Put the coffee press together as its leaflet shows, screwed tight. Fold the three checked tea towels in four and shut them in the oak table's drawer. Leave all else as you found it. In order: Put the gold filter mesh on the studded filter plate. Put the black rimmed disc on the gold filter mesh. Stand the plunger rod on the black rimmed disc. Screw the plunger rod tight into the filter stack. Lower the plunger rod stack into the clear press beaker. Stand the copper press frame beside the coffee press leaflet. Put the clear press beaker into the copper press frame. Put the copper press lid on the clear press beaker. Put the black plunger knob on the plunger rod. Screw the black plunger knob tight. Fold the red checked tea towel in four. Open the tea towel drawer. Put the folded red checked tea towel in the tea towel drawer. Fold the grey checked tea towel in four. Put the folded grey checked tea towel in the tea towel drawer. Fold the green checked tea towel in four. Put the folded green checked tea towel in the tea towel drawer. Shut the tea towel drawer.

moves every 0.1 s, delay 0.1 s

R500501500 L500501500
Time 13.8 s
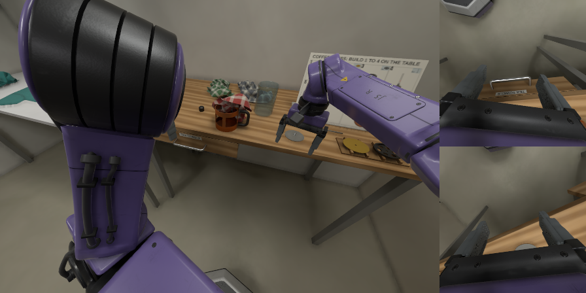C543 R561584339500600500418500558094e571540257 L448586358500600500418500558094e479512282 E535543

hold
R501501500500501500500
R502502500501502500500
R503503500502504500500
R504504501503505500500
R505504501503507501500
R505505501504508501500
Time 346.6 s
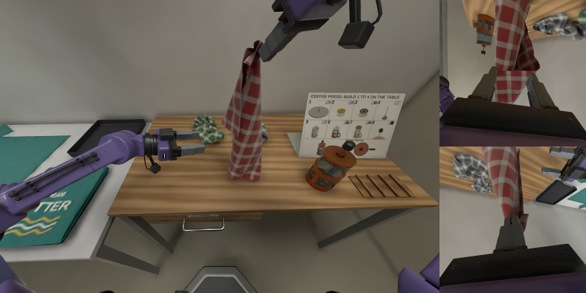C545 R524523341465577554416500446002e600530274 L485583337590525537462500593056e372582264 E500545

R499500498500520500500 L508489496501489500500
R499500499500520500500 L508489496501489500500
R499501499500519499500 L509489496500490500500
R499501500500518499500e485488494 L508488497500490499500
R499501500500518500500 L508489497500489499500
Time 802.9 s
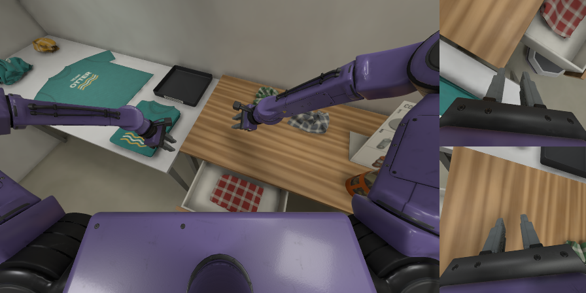C562 R517637356454579541513460591031e580530294 L448646326537593503500503400030e387539278 E500562

R547474588521523492500e528530507
R566479580516526489500e530533506
R583488567508528486500e530534504
R595497550500529484500e529534502
R602508531491528484500e528535500
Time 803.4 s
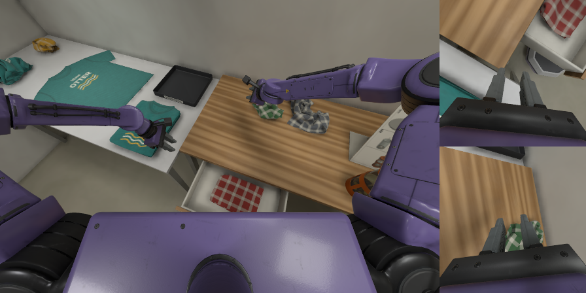C562 R541628391485569571533436569031e591542297 L448647326537593503500503400030e388538278 E500562

R602516512483526486500e526532497
R597523494477522490500e524529495
R587526480473518495500e521527495
R575527470472514500500e520524493
R562526465472511504500e518523492
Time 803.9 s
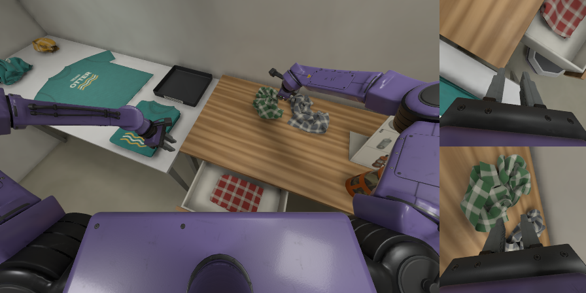C562 R582635393519586548547450572031e602555296 L448647326537593503500503400030e387539278 E500562

R549523464475508507500e516521492
R537518466478505509500e513517493
R527514471482503510500e511514492
R519509477486502509500e507510495
R512506484491501507500e505507497
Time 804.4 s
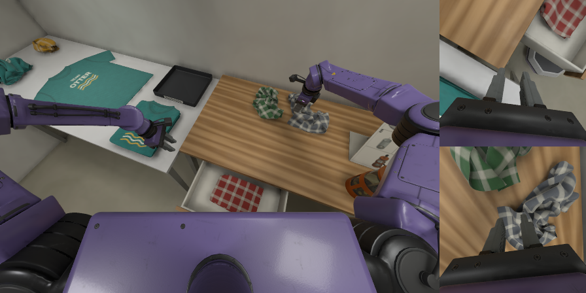C562 R600643379511598515558482579031e609563292 L448647326537593503500503400030e387539278 E500562

R506504491495501504500e503504497
R502502496
hold
hold
hold
hold
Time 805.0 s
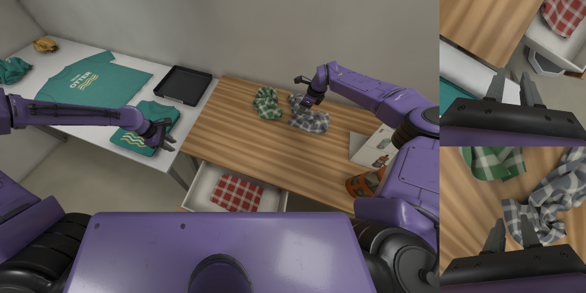C562 R603644375506599508560490579031e610565291 L448646326537593503500503400030e387539278 E500562

hold
R501501499
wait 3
R500502501500500500512
R500505501
R500509502499500500500
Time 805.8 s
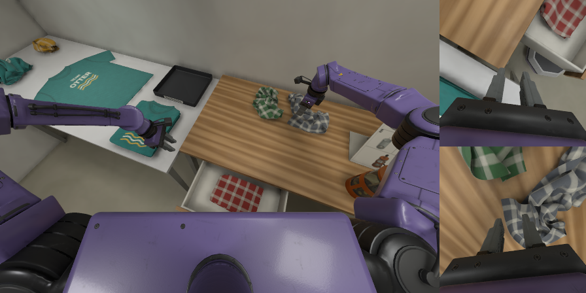C562 R603644375506599508560490579043e610565291 L448646326537593503500503400030e387539278 E500562

R500513503499501501500
R500517505499501501500
R500521505499502501500
R501524505498502501500
R501526505
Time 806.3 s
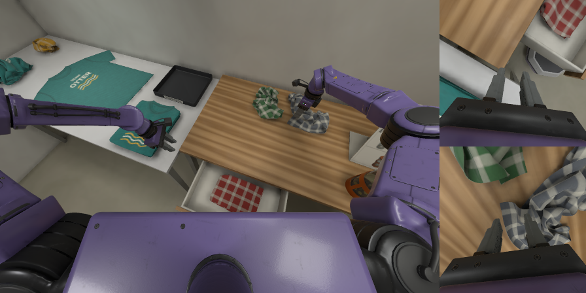C562 R603651377505600507561492579043e608569294 L448646326537593503500503400030e387539278 E500562

R501527504498501502500
R501527503
R500526502499501501500
R500524502
R500521501
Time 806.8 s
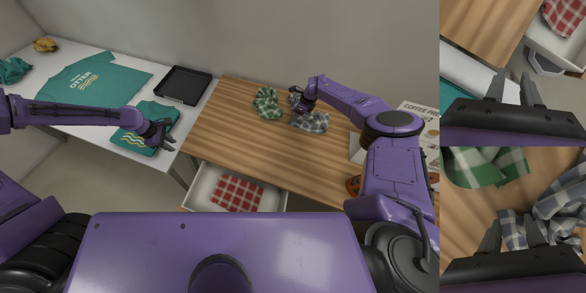C562 R603662378503600504563495578043e602576298 L448646326537593503500503400030e387538278 E500562

R501518501
R501513501
R500509500
R500505500
hold
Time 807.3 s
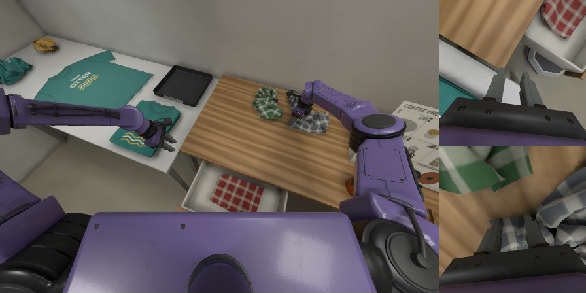C562 R603668379503600504563495578043e599581299 L448646326537593503500503400030e387539278 E500562

R500502500
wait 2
R500503500500500500493
R500503500500500500490
R500503500500500500490
R500503500500500500494
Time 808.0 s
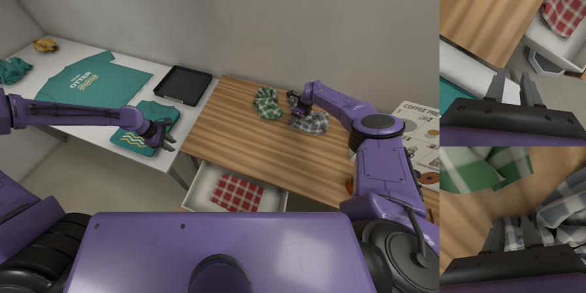C562 R603668379503600504563495578031e599581299 L448646326537593503500503400030e388539278 E500562

hold
hold
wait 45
R500503500500500500490
hold
hold
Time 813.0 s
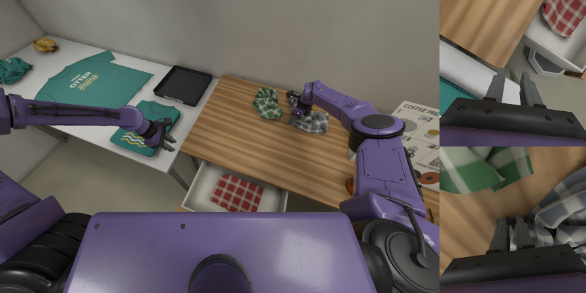C562 R603668379504600504563495578017e599581299 L448646326537593503500503400030e388539278 E500562

hold
R500503500500500500492
hold
R500503499500500500495
hold
hold
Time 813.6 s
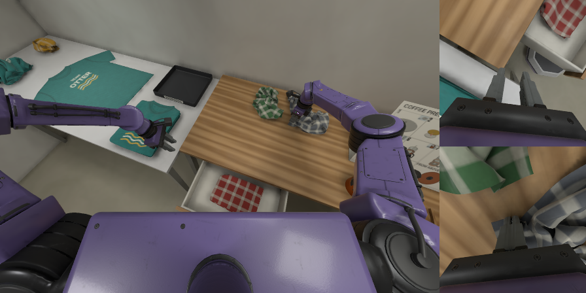C562 R604668379504600504563494578003e599581299 L448646326537593503500503400030e388539278 E500562

hold
hold
R500500499
R500496498
R498489497
R497480495
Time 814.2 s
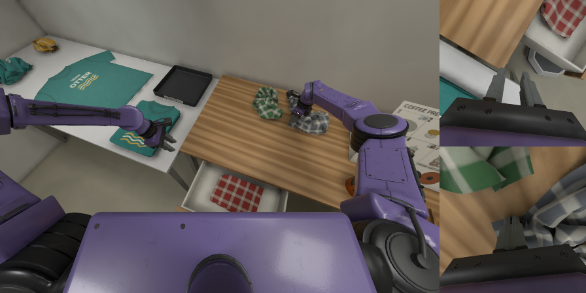C562 R603667378504600504563494578003e600580299 L448647326537593503500503400030e387539278 E500562

R495472493
R494467491
R494468491
R494473492
R496483495
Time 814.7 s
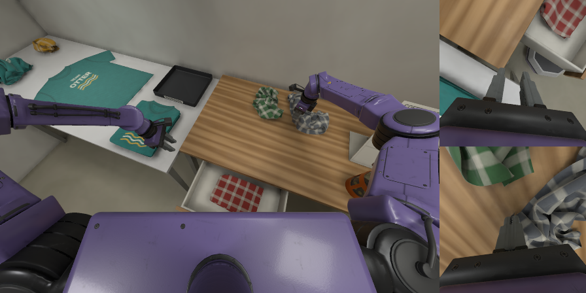C562 R601655376504600505563494577003e606572295 L448646326537593503499503400030e387539278 E500562

R498492498
hold
hold
hold
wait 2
R500499500500500501500 L500501500500500500513
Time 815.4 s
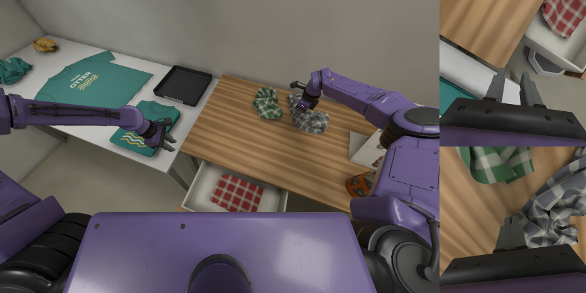C562 R600652375504600504563494578003e608569294 L448646326537593503500503400030e387539278 E500562

R500497499 L500500500500500499500
R500493499
R500489498501500501500 L500499501500499498500
R500485497501501502500 L500498501501499497500
R501481496501501503500 L501497501501499496500
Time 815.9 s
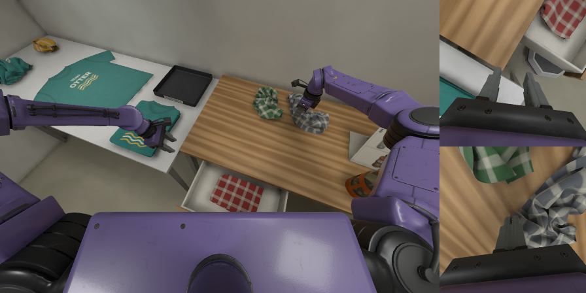C562 R600649374503600505563495577003e609568293 L448646327539592503500503400043e387539278 E500562

R501476495501502504500 L501496501501499495500
R501473494502502504500 L501496502501499495500
R501469493502502505500 L500495503501498494500
R500467493502502505500 L500495503501498493500
R500464492502502506500 L501494503501498492500
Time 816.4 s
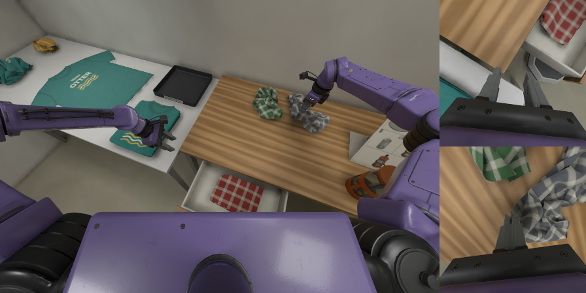C562 R601637372497600508565496576003e614563288 L448644327545589505502505400043e383542275 E500562

R500463491502502505500 L501494503502498492500
R500461490503502506500 L501493503502498492500
R500460490503502506500 L501492503502498491500
R500459489503503506500 L501492503502498491500
R499459489502503506500 L501492503502498491500
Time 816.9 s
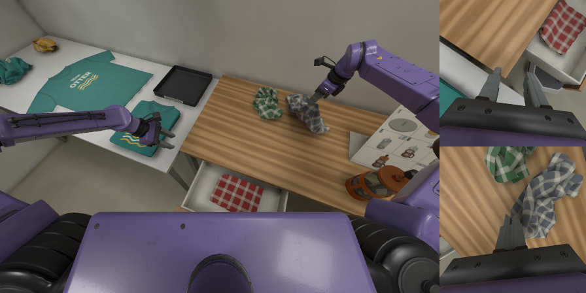C562 R601622369490599512568498574003e619558279 L449641329555583508506506400043e377548269 E500562

R499459489503504506500 L501492503501498491500
R499459490505504506500 L501492504501498490500
R500458489506505506500 L501492504501497490500
R500458488507506506500 L501492503502497490500
R500457487506506506500 L501491503502497490500
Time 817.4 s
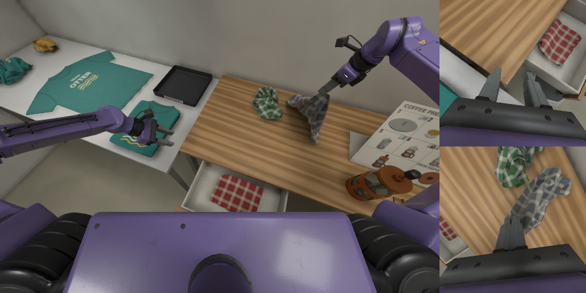C562 R601602363481596520572500569003e624555270 L449637330567573512510507401043e372555263 E500562

R499457487506506506500 L501492503502498490500
R499457486506506506500 L500492504502498490500
R498459486507506506500 L500492504502498491500
R497459486507506506500 L500491504501497491500
R496460486507506506500 L501491503501497490500
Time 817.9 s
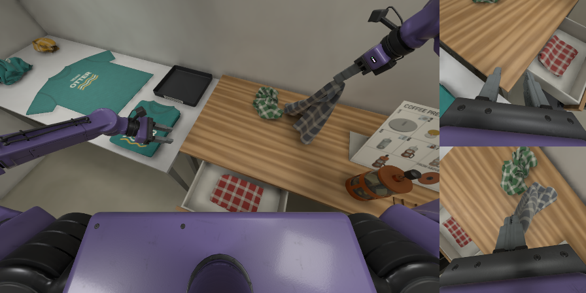C562 R600583358475591532578499562003e628555261 L450633332576563517515508401043e369562258 E500562

R494461486506505506500 L501491503502498490500
R493462487507505506500 L500492503502498490500
R489464488507506505500 L500491504502498490500
R487465488508506505500 L500491504502497490500
R482465487509506505500 L500491504502497490500
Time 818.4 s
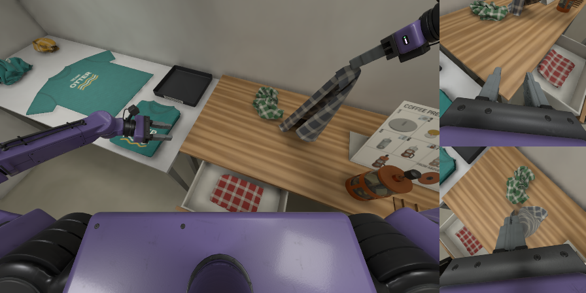C562 R597566352471585544584500555003e630556255 L450628334584551521520508402043e368566255 E500562

R477464487510505506500 L500491503502497491500
R472464486510505506500 L500491503502498491500
R468465487510505506500 L500491503502498491500
R465468488510506506500 L500491504501498490500
R463469489510506506500 L500491504501497490500
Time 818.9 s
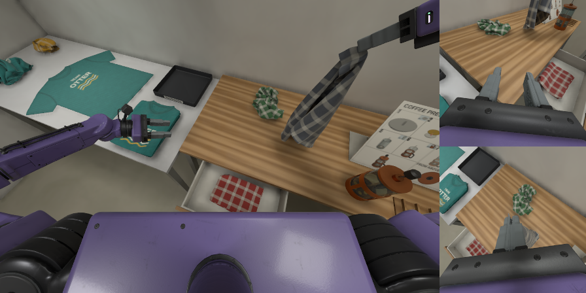C562 R586551346469575558588499548003e631557251 L450624335589538525524508403043e367569253 E500562

R463474491510506506500 L500491504501497490500
R464478493510505505500 L499491503502497490500
R465485496509504505500 L499491503502498490500
R466490499508504504500 L499491503502498490500
R467495502505503503500 L500491504502498491500
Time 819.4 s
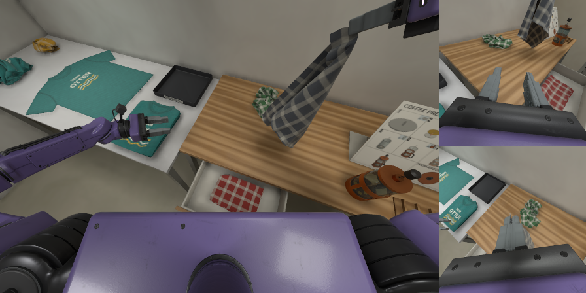C562 R571540343469563571591500540003e631554251 L450620337593524530529506404043e367571252 E500562

R466497504504502502500 L500491504502498491500
R464498507503501501500 L499491504502498491500
R462498509503501501500e490484518 L499492504502497490500
R461498511503501501500 L499491503502497491500
R461498513503501502500 L499492503501498491500
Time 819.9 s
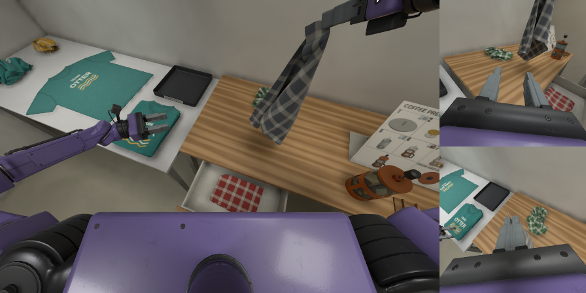C562 R555538346470559575593500538003e628548256 L450615338594510533533504406043e367571252 E500562

R461499514503501502500 L499492503501498492500
R462499515503501501500 L499493503501498492500
R464500516502501501500 L499494502501498493500
R467499516502501501500 L499494502501499494500
R470500515502501501500 L499495502501499495500
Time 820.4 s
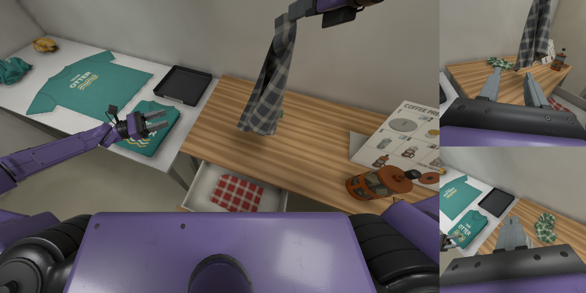C562 R539537352470556577593500536003e621540265 L449612340593499536536501407043e367572253 E500562

R474500514502501501500 L500496502501499495500
R479500512502501501500 L500497501501499496500
R483500510 L500498500501499497500
R488501507 L500498500
R492501505501500500500 L500499500500499498500
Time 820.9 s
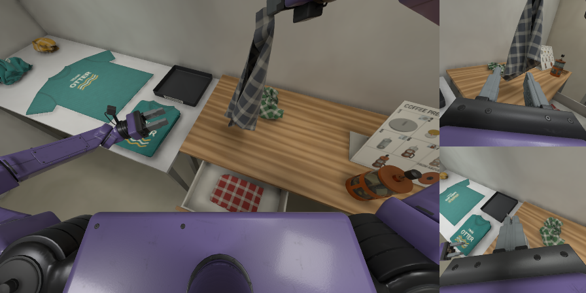C562 R528537358470554579594501535003e614534272 L449610340592492537538501407043e367572254 E500562

L500500500500500499500
R499500501
hold
hold
hold
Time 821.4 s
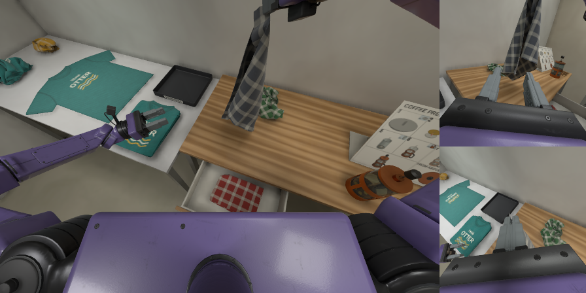C562 R527537359470553579594500535003e612533273 L449610340592491537538500407043e367572254 E500562

hold
hold
hold
hold
hold
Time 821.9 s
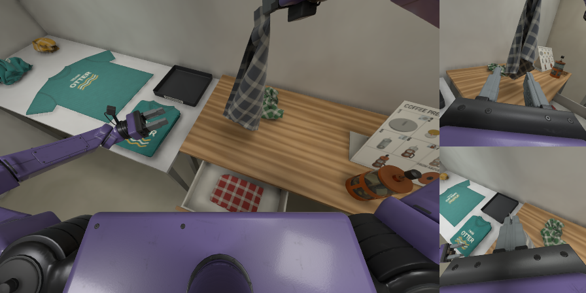C562 R527537359470553579594500535003e612533273 L449610340592491537538500407043e367572254 E500562

hold
hold
hold
hold
hold
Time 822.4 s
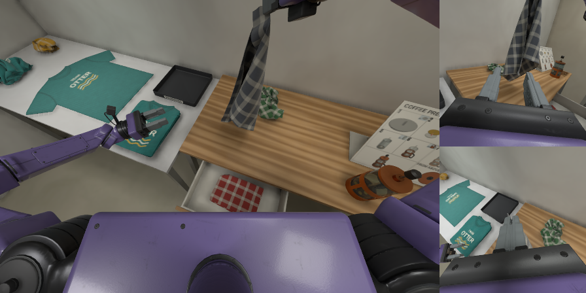C562 R527537359470553579594500535003e612533273 L449610340592491537538500407043e367572254 E500562

hold
hold
hold
hold
hold
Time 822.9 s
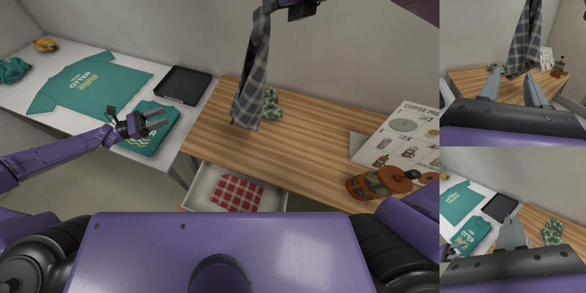C562 R527537359470553579594500535003e612533273 L449610340592491537538500407043e367572254 E500562

hold
hold
hold
hold
hold
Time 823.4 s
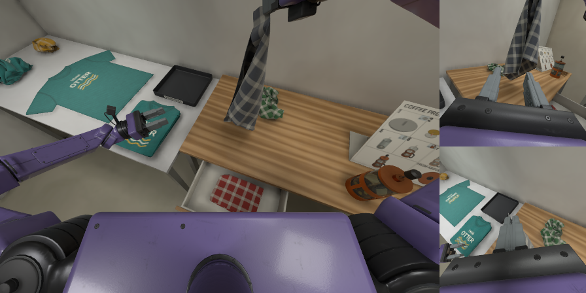C562 R527537359470553579594500535003e612533273 L449610340592491537538500407043e367572254 E500562

hold
hold
hold
hold
hold
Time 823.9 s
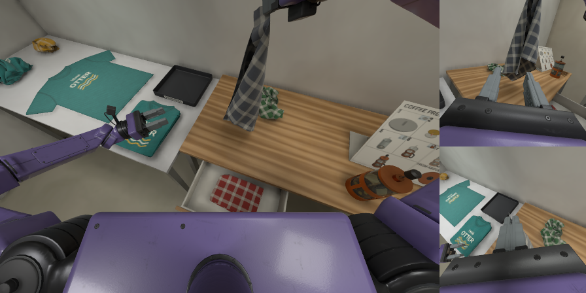C562 R527537359470553579594500535003e612533273 L449610340592491537538500407043e367572254 E500562

hold
hold
hold
hold
hold
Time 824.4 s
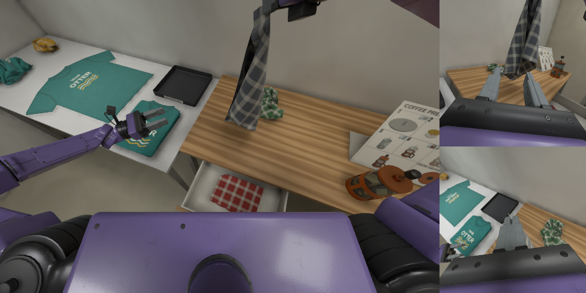C562 R527537359470553579594500535003e612533273 L449610340592491537538500407043e367572254 E500562

hold
hold
hold
hold
hold
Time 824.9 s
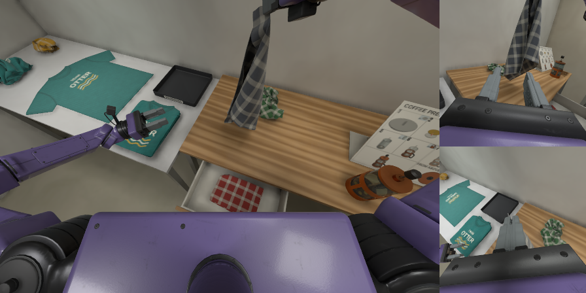C562 R527537359470553579594500535003e612533273 L449610340592491537538500407043e367572254 E500562

hold
hold
hold
hold
hold
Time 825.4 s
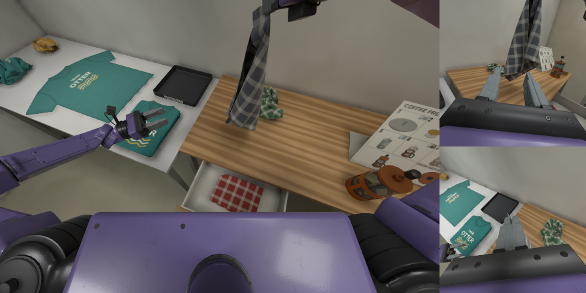C562 R527537359470553579594500535003e612533273 L449610340592491537538500407043e367572254 E500562

hold
hold
hold
hold
hold
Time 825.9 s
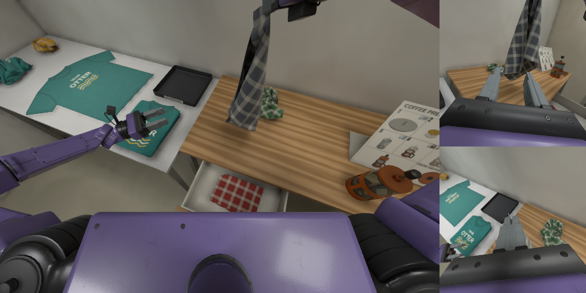C562 R527537359470553579594500535003e612533273 L449610340592491537538500407043e367572254 E500562

hold
hold
hold
hold
hold
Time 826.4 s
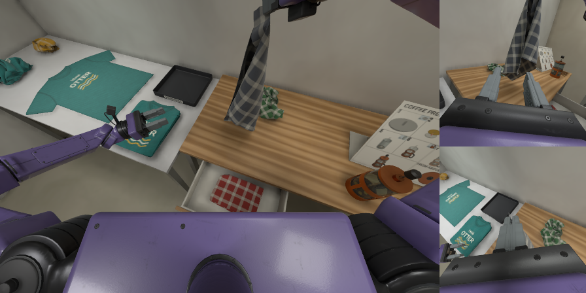C562 R527537359470553579594500535003e612533273 L449610340592491537538500407043e367572254 E500562

hold
hold
hold
hold
hold
hold
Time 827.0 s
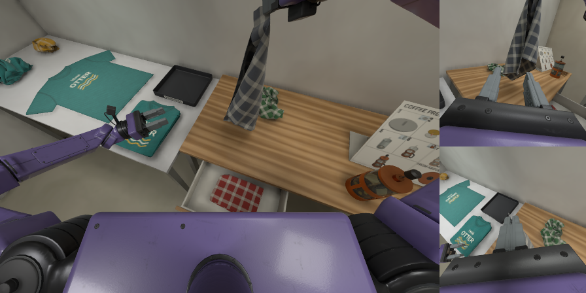C562 R527537359470553579594500535003e612533273 L449610340592491537538500407043e367572254 E500562

hold
hold
hold
hold
hold
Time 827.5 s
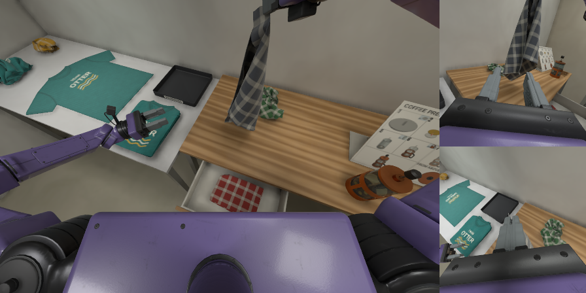C562 R527537359470553579594500535003e612533273 L449610340592491537538500407043e367572254 E500562

hold
hold
hold
hold
hold
R500501500503501501500
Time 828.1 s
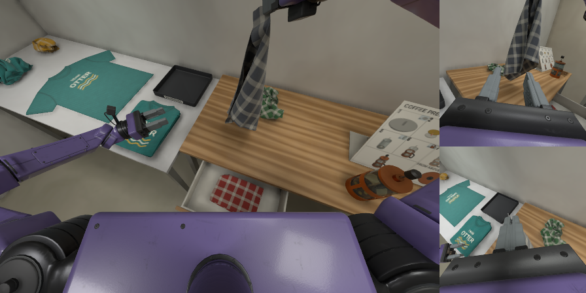C562 R527537359470553579594500535003e612533273 L449610340592491537538500407043e367572254 E500562

R500500501506501502500
R500499501510501504500
R500498502514500505500
R500498502518500507500
R500498502520500507500
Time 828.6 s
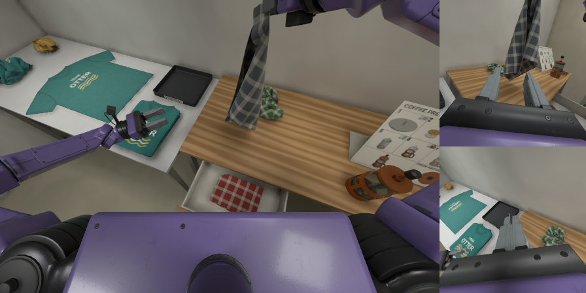C562 R527536359469541586594500534003e614535272 L449610340592491537538500407043e367572254 E500562

R500497501521500508500
R500497501521500508500
R500497500521500508500
R500497500519501507500
R500498500515501505500
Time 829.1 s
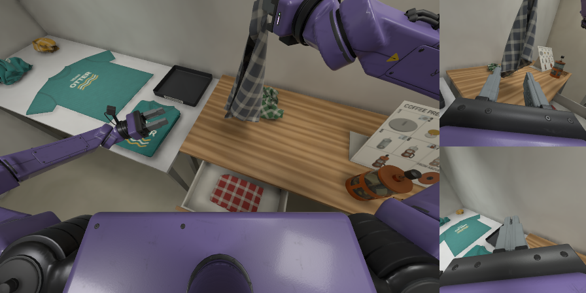C562 R527535360466510593594500534003e619543271 L449610340592492537538500407043e367572254 E500562

R500499500511500504500
hold
R500500499503500501500
hold
hold
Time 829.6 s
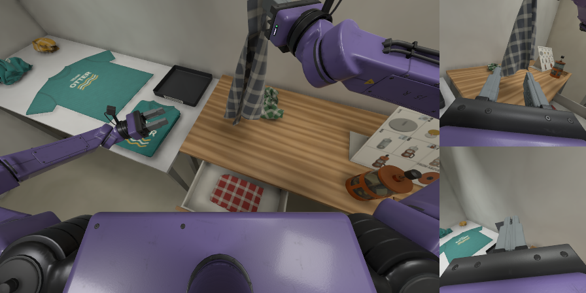C562 R527534360466496594594500534003e621547272 L449610340592491537538500407043e367572254 E500562

hold
hold
hold
hold
hold
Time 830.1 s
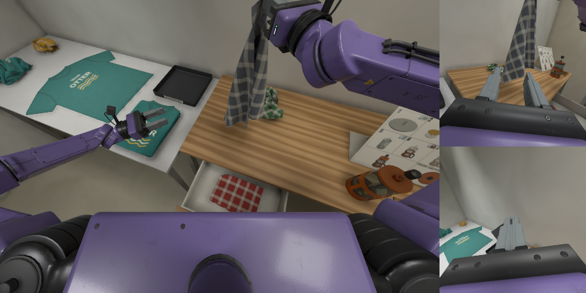C562 R527534360466496594594500534003e621547272 L449610340592491537538500407043e367572254 E500562

hold
hold
hold
hold
hold
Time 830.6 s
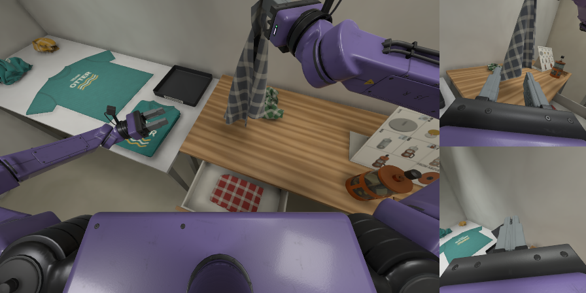C562 R527534360466496594594500534003e621547272 L449610340592491537538500407043e367572254 E500562

hold
hold
hold
hold
hold
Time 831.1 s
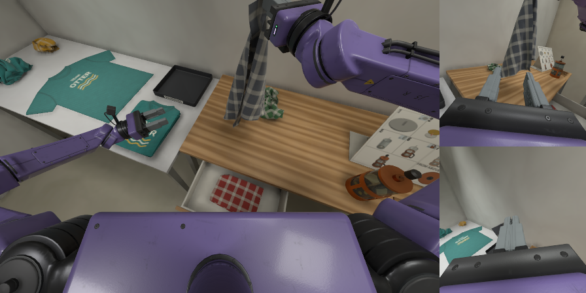C562 R527534360466496594594500534003e621547272 L449610340592491537538500407043e367572254 E500562

hold
hold
hold
hold
hold
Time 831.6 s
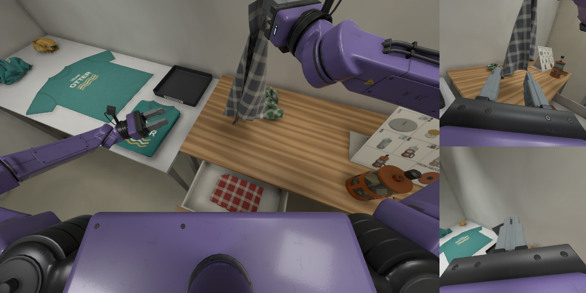C562 R527534360466496594594500534003e621547272 L449610340592491537538500407043e367572254 E500562

hold
hold
hold
hold
hold
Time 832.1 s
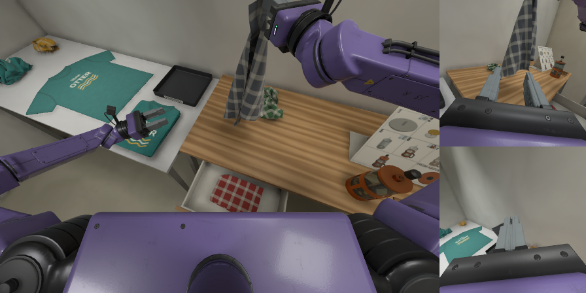C562 R527534360466496594594500534003e621547272 L449610340592491537538500407043e367572254 E500562

hold
hold
hold
hold
hold
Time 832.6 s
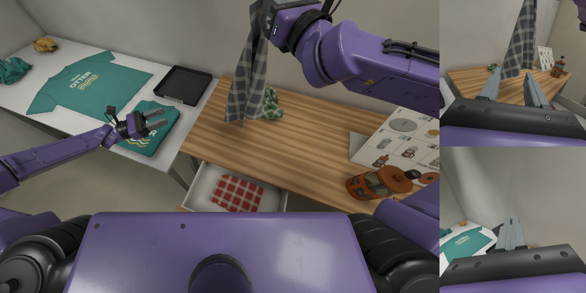C562 R527534360466496594594500534003e621547272 L449610340592491537538500407043e367572254 E500562

hold
hold
hold
hold
hold
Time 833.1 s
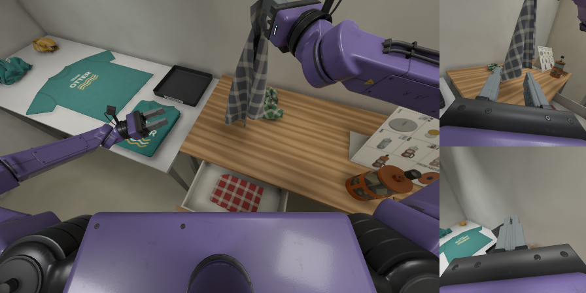C562 R527534360466496594594500534003e621547272 L449610340592491537538500407043e367572254 E500562

hold
hold
hold
hold
hold
